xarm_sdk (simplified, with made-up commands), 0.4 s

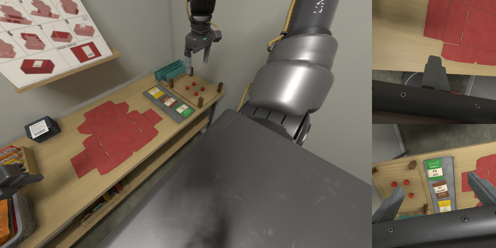R 410 -482 1243, 0 0 -100, 0 100 0, 110. L 566 222 1058, 25 -27 -93, -9 -96 26, 0. Base. Head -49 54. Camera 99 -54 1533, 39 -44 -81, -75 -66 0
right.set_servo_cartesian([409.8, -482.3, 1242.9, -180.0, 0.0, 180.0])
right.set_gripper_position(850)
left.set_servo_cartesian([566.2, 221.9, 1058.3, 164.6, -15.1, -1.3])
left.set_gripper_position(0)
base.move(0.0, 0.0, 0.0)
head.move(-48.6, 54.2)

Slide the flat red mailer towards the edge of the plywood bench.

right.set_servo_cartesian([409.4, -483.4, 1242.5, -180.0, 0.0, 180.0])
left.set_servo_cartesian([566.9, 223.4, 1057.1, 165.1, -15.1, -0.3])
